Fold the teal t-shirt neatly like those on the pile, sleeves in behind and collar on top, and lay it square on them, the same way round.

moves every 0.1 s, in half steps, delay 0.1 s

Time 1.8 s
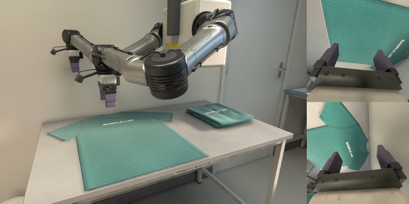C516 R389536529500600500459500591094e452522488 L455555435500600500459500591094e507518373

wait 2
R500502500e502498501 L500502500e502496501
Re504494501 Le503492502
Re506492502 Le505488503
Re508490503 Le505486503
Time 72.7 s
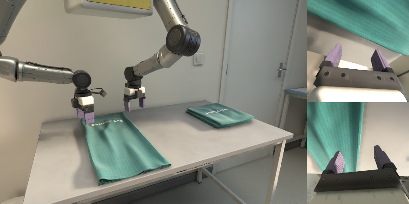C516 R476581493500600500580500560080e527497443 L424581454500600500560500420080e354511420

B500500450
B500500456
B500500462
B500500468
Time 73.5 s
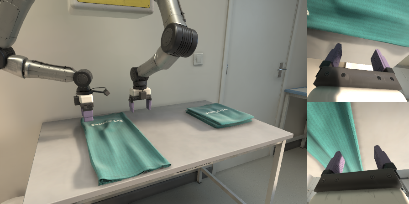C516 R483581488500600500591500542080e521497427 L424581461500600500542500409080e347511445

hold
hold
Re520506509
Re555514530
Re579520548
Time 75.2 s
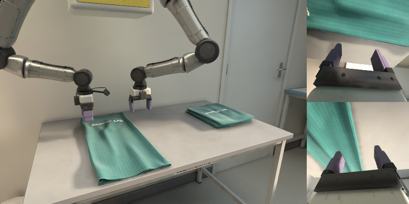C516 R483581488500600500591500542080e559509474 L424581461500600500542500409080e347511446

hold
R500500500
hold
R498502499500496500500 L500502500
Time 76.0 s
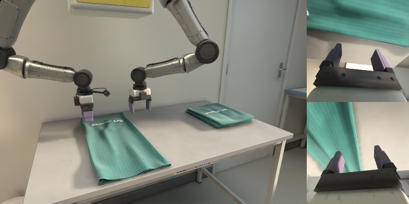C516 R482582488500600500588500547080e559509476 L424582461500600500542500409080e347511446

R495510497500476500500 L503508499
R494510498500476500500 L502510501
R494510498500474500500e495506528 L502512501
R494512498500472500500 L503512502
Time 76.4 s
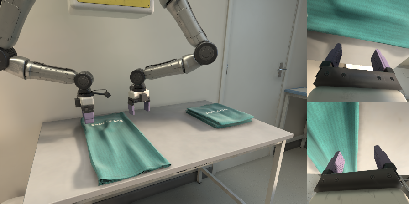C516 R481584488500600500579500562080e558511480 L424584461500600500542500409080e348512446

R495514497500470500500 L503512502
R493514496500468500500 L502514501
R492512497500468500500 L502514501
R492512497500466500500 L503514502
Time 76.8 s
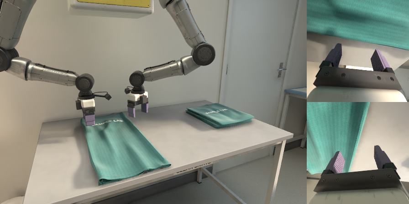C516 R480587487500600501563499578080e556512485 L425587462500600500542500409080e350512447

R492514497500466500500 L503514502
R492516494500466500500 L505514503
R491514496499464502500 L503514502
R491514496498464499500 L503514502
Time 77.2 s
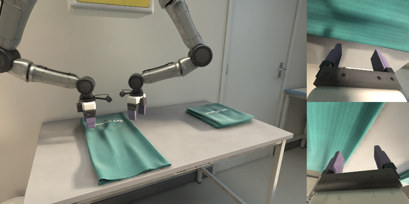C516 R478590486500600501541499591080e554514490 L426590462500600500542500409080e351513447

R492514497498466499500 L503514502
R491514496500466500500 L503514499
R492514497500466500500 L504514501
R492514497500466500500 L504514501
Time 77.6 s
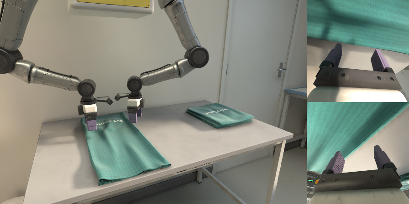C516 R476593485500600500516500599080e551515495 L426593463500600500542500409080e353514447

R492514497500468500500 L503512502
R493512496500470500500 L502512501500502500500
R493512496500470500500 L502512501
R495512497500472500500 L503512502
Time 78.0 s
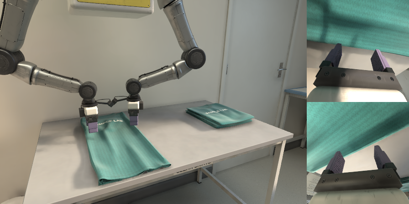C516 R475596485500600501492499600080e548517499 L427596463500600500541500409080e355515448

R494510498499474502500 L504510501
R494510498498476499500 L502510501
R495510497500478500500 L502510501
R494508498500480500500 L502508501
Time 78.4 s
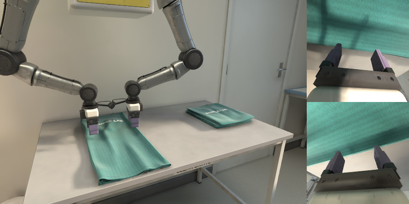C516 R474598484500600500472500596080e545518502 L428598463500600500541500409080e356516448

R497506498500482500500e491504518 L503508499
R497504501500486500500 L502506501
hold
hold
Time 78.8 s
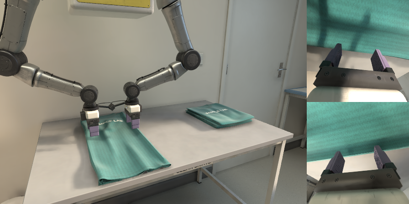C516 R473600484500600500459500591080e543519505 L428600463500600500541500409080e357517448

hold
hold
R500508500 L500508500
R500518500 L500516500
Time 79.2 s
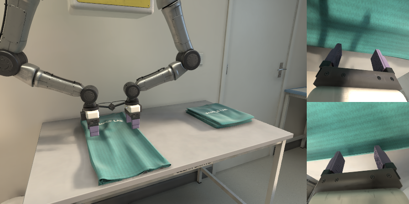C516 R473600484500600500459500591080e543519505 L428600463500600500541500409080e357517448

R500524500 L500524500
R502528501 L500528500e510504507
R503528502 L500528500e512504508
R503528502 L500528500
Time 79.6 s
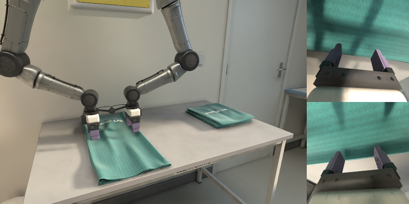C516 R473606484500600500459500591080e542520504 L428606463500600500541500409080e359518449

R500524500 L500524500
R500520500 L500520500
R502514501 L500514500
R502510501 L500510500
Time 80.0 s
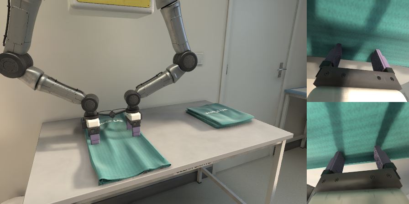C516 R473610484500600500459500591080e539520503 L428611463500600500541500409080e362519449

R500510500 L500508500
R500510500 L500508500
L500506500
hold
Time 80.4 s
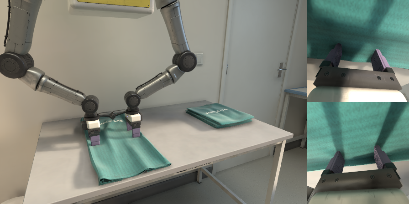C516 R473612484500600500459500591080e539521503 L428612463500600500541500409080e362519449

hold
hold
R501506498500500500490 L500504500500500500490
R501506498500500500490 L500504500500500500490
R503504499500500500490 L500506500500500500490
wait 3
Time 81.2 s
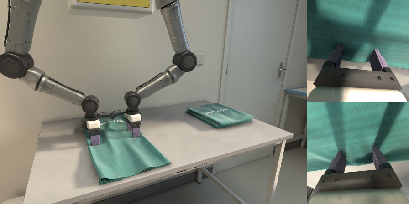C516 R473612484500600500459500591070e539521503 L428612464500600500541500409070e363519449

R502506501500500500490 L498504499500500500490
R502506501500500500490 L498504499500500500490
L498506499500500500503
R503504499500500500503
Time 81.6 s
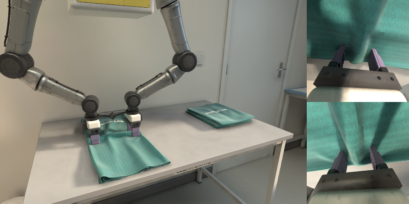C516 R473612484500600500459500591061e539521503 L428612464500600500541500409060e362519449

R503504499500500500492 L498504499500500500493
hold
L498506499500500500490
R502506501500500500490 L498506499499500502490
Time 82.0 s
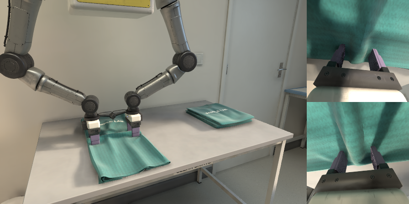C516 R473612484500600500459500591064e539521503 L428612464500600500541500409064e362519449

R502506501500500500490 L498504499499500502490
hold
hold
hold
R503504499501500498490 L498506499500500500490
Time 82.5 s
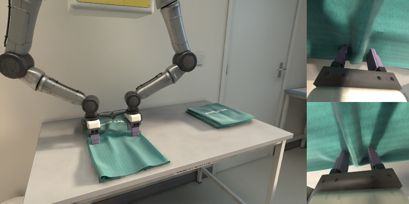C516 R473612484500600500459500591053e539521503 L428612463500600500541500409054e363519449

L498506499500500500490
R501506498500500500503
L497504498500500500503
R500504500500500500492 L497504498500500500492
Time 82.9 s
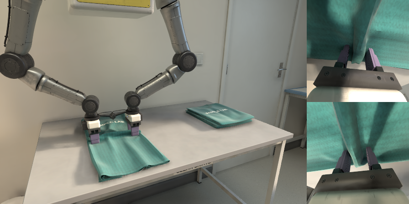C516 R473612484500600500459500591044e539521503 L428612464500600500541500409046e363519449

L497506498500500500490
L498506499499500502490
R501506498500500500490 L497504498499500502490
hold
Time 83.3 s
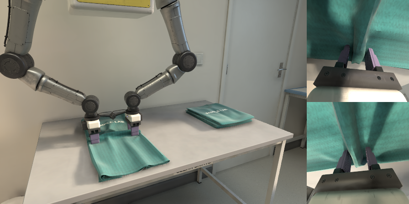C516 R473612484500600500459500591037e539521503 L428612463500600500541500409039e363519449

L496506499
hold
R503506499500500500490 L496506499500500500490
R503506499500500500490 L496506499500500500490
R503506499500500500490
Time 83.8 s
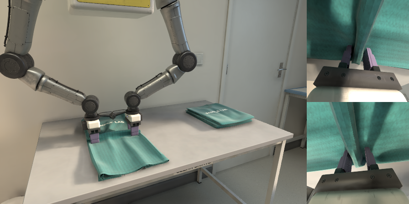C516 R473612484500600500459500591037e539521503 L428612464500600500541500409029e362519449

hold
hold
hold
R502506501500500500490 L498506499501498503490
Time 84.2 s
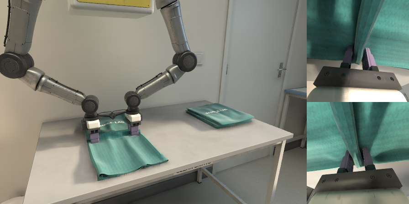C516 R473612484500600500459500591028e539521503 L428612464501600500540500409028e362519449

R502506501500500500490 L498506499501498503490
L498506499500500500500
hold
R502506501500500500492 L496506499500500500492
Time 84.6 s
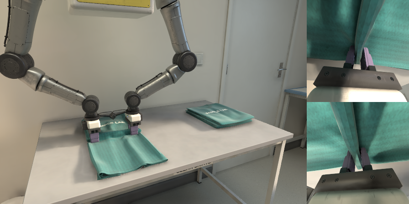C516 R473612484500600500459500591019e539521503 L428612464500600500541500409020e363519449

hold
hold
L497506498
hold
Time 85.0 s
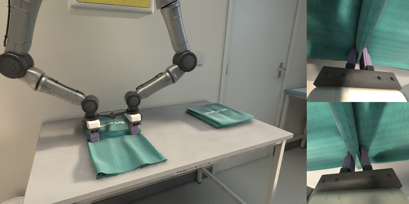C516 R473612484499600500459500591016e539521503 L428612464501600500541500409014e362519449

hold
R500500500 L500500500500500500500
hold
R500502500500500500493
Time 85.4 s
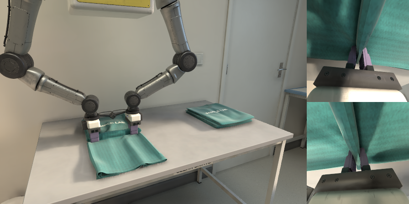C516 R473611484500600500459500591014e539521503 L429611464501600500541500409013e362519449

hold
hold
L498502499500500500494
R500502500500500500494 L498502499500500500494
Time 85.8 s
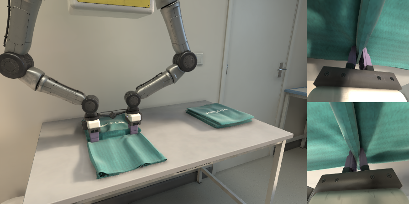C516 R473611484499600500459500591011e539521503 L429611464501600500541500409013e362519449

R500502500500500500494 L498502499500500500494
R500504500500500500495
hold
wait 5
R500496500 L496494502499500502500
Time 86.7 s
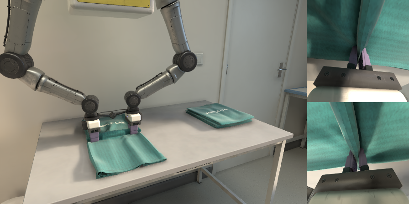C516 R473611484499600500459499591010e539521503 L429611464501600500541500409009e362519449

R501490503 L495488504
R498484506 L496484507
R497482508 L496482507
R496480509 L496480509
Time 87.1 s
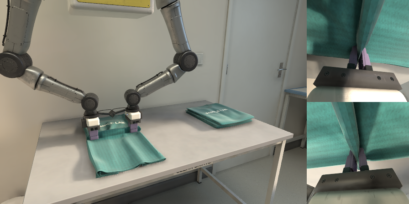C516 R473609485499600500459499591010e540520504 L428609464500600500541500409009e361518449

R498478511 L495478511
R497476512 L494476513
R496476514 L492476512
R493474514 L492474512
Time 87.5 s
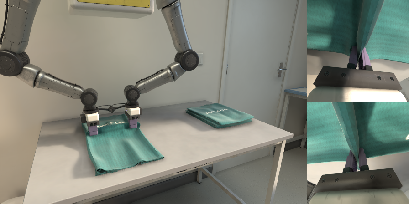C516 R472604487499600500459500591010e542519506 L427604467500600500541500409009e358517450

R494474513 L493472514
R494472516 L492472516
R493470517 L492472516
R492468519 L492470516
